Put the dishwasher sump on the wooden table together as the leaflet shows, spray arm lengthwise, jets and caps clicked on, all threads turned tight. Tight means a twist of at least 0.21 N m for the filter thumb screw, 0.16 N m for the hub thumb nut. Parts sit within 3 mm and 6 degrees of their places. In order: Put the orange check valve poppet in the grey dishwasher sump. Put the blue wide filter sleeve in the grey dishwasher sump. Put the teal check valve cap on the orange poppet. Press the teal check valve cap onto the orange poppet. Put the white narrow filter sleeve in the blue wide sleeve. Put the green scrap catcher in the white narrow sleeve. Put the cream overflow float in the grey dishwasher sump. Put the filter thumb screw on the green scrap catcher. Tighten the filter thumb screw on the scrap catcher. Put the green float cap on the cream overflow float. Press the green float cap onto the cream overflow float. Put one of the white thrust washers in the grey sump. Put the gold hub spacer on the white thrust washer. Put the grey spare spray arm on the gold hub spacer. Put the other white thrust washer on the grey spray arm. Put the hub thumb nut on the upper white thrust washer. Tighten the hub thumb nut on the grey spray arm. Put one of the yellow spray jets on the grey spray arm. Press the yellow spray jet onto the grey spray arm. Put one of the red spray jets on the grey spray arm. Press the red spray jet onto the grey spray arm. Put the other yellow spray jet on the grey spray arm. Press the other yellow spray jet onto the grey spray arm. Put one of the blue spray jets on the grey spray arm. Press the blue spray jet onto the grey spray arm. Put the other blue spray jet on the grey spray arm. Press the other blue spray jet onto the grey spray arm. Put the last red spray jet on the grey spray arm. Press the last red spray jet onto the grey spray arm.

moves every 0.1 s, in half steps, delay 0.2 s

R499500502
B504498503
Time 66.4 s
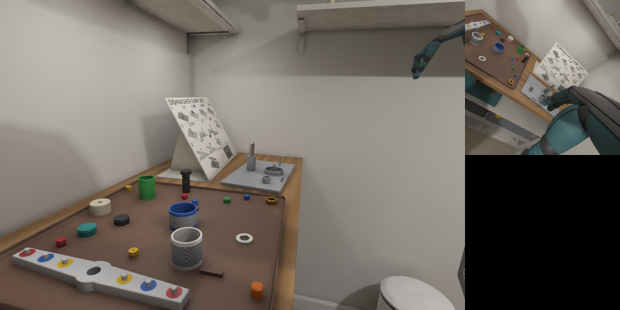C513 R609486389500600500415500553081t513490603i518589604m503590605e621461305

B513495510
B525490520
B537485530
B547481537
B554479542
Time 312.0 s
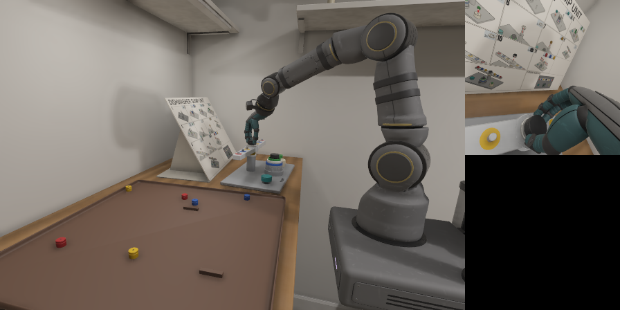C513 R517539474498600499478501597025t513521604i520558606m505558605e579469396

R498498501502622496500
R498498501501624497500
R498498501501624497500
R498498501499622498500
R497498499498620497500
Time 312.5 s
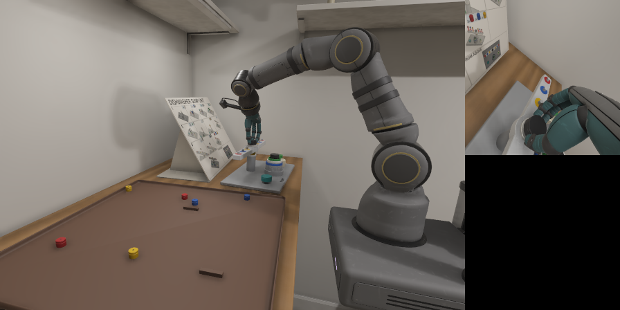C513 R517539474498600500567501574025t513520604i520557606m505558605e562477404

R497498499498590497500
R497498499498550497500
hold
hold
hold
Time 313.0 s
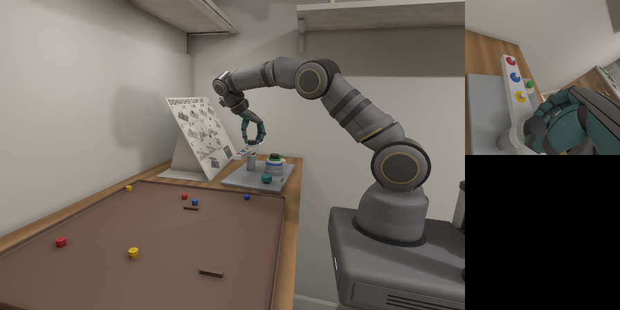C513 R517539474499600500597501523025t513520604i520557606m506558605e550489412

R499498498500496500500t502510497i499494498m500494498
R497498499500494500500t501502500i500499500m500499500
R497498499500484500500t500499500i500501500m500501500
R497500499499470498500t500499500i500501500m500501500
R499500498499438498500t500498500i500501500m500502500
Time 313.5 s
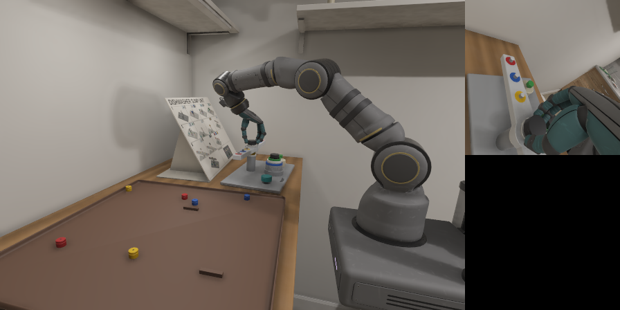C513 R517538474499600501596501527028t513519604i521559606m506559606e551488412

R500500500502408499500t500497500i500502500m500502500e561436457
R500498500502388499500t500495500i500506499m500505499
R500498500500382500500
R500500500500382500500t500498500i500503500m500502500
R500500500500382500500
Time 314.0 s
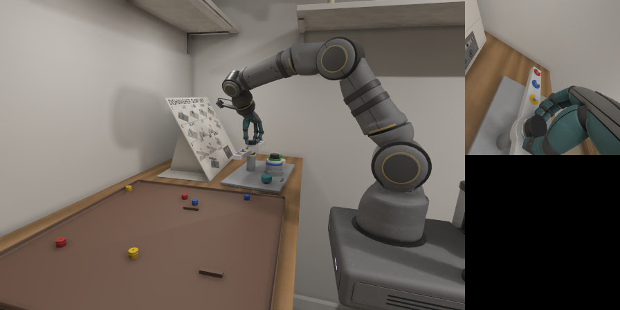C513 R517538474500600500557500582037t513515604i521565605m506564605e564476403

R499500498500380500500
R499500498500382500500
R500500500501392502500
R499498503501404502500
R500498504501410502500
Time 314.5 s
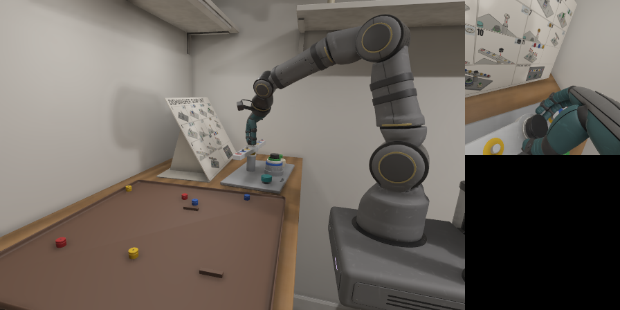C513 R517539474500600499468501595038t513514604i521565606m506565606e580469396

R500498504500410500500
R498500504501408502500
R497498502501400502500
R497498502501390502500
R497498502501382502500
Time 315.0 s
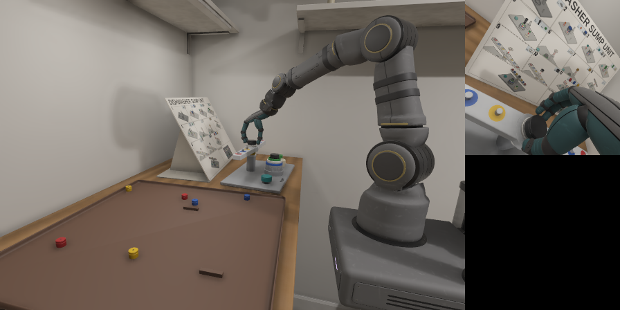C513 R517539474500600500413501549038t513514604i521565606m506565606e582470401

R497500502500380500500
R498500501500380500500
R500500500500380500500
R500502500498380501500
R500502500498382501500
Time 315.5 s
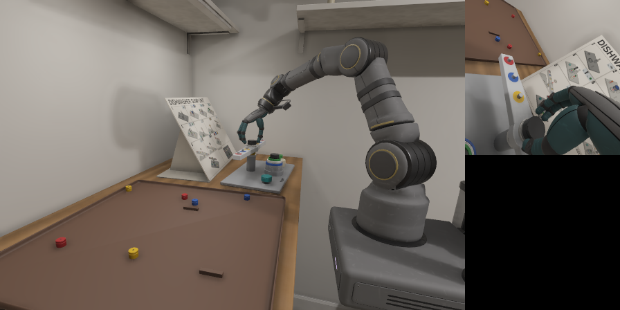C513 R517538474500600501409500458038t513514604i521565606m506565606e576479420

R502502499500412500500
R502500499500454500500
hold
hold
hold
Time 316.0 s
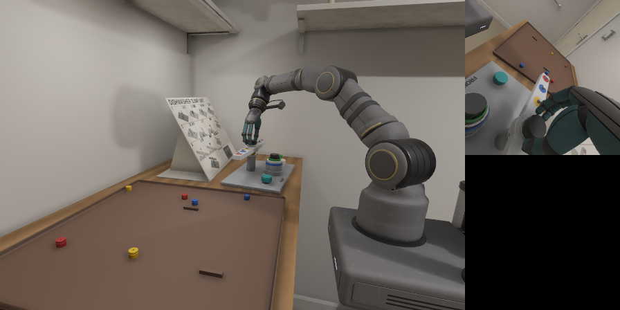C513 R517539474500600500447500415038t513514604i521565606m506565606e569492432

Rt500502500i499498500m500498500
Rt500506500i499494500m500494500
Ri500494500
Rt500505500i500493500m500494500
Rt500499500i500493500m500494500
Ri500498500m500494500
Rt500506499i500497499m500498499
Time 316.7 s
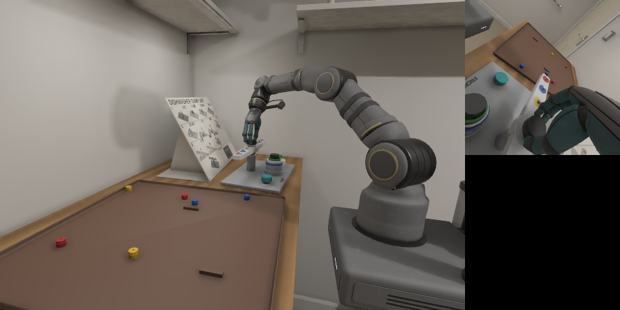C513 R517539474500600500447500415028t513518605i520559606m506558606e569492432

Rt501514497i499495498m500497498
Rt501517496i499493498m500495497
R498498501500530500500i499492498
R497498499500572500500i499491498m499493498
R499498498500606500500m499493498
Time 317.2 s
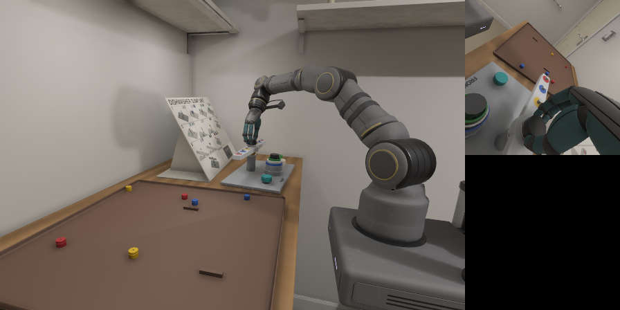C513 R517539474500600500446500416025t513519604i520558606m506557605e569491431

R499498498500620500500t501516497
R500498500500624500500
R500498500500624500500t503518496
R500498500500622500500t504518495m500493497
R500498500500622500500
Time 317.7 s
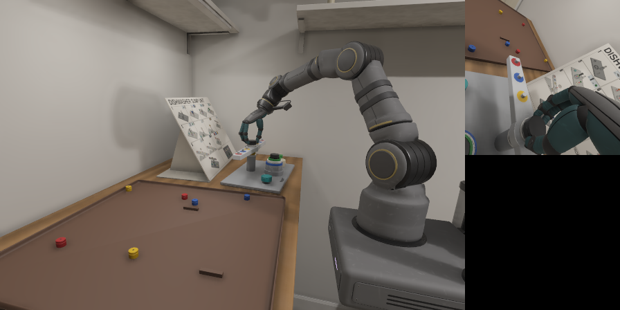C513 R517539474500600500401500485025t511519605i520556606m505556605e579474412

R499500498500614500500i498491497
R499498498500602500500
R499498498500592500500
R496498498500588500500
R496498498502588499500
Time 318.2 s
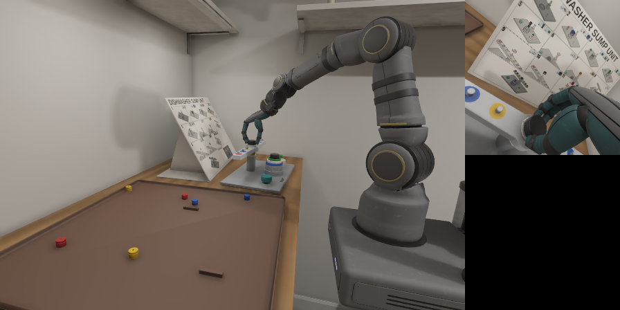C513 R517539474500600499427501568025t511520604i520558606m505557605e582469397

R497498499502594499500
R497498499501604497500t505515496m500490496
R497498499501616497500
R497498499502622496500
R496498500502624496500
